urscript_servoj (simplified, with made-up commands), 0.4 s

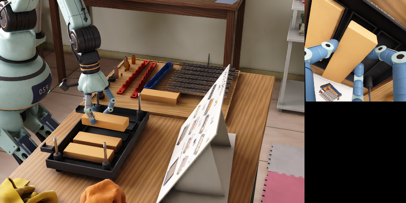R joints 34 29 98 10 37 -133, 442 -303 865, 13 -7 -99, -4 100 -8, 44, tips 0 -39 147, 17 19 143, -17 19 143. Torso joints 211. Base. Camera 1011 -1388 1585, -29 82 -48, 94 33 -1
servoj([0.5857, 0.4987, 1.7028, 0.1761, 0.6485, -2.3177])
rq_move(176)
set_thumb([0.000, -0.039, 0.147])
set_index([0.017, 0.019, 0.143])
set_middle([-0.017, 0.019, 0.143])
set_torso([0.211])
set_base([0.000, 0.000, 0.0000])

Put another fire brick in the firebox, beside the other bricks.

servoj([0.5806, 0.5345, 1.6780, 0.1539, 0.6675, -2.2976])
rq_move(202)
set_thumb([0.000, -0.015, 0.139])
set_index([0.010, 0.004, 0.138])
set_middle([-0.010, 0.005, 0.138])
set_base([0.000, 0.000, -0.0001])
